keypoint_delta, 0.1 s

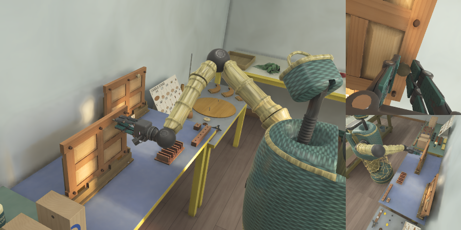R -177 696 1223, -89 0 46, 0 -100 0, 24. Base. Camera 995, 4 46 89, 100 -8 0

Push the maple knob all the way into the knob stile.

R489500506499488501499512501 B500500500
